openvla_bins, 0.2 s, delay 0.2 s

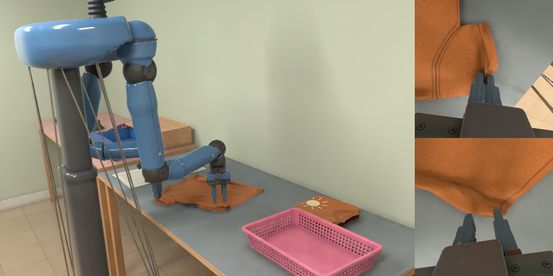R 52 261 1772, 6 97 25, 99 -10 14, 30. L -228 262 1899, 6 96 26, -67 23 -71, 3. Base. Camera 759, -6 -97 -25

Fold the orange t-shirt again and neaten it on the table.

127 132 128 130 155 135 73 128 128 128 128 128 128 16 128 128 128
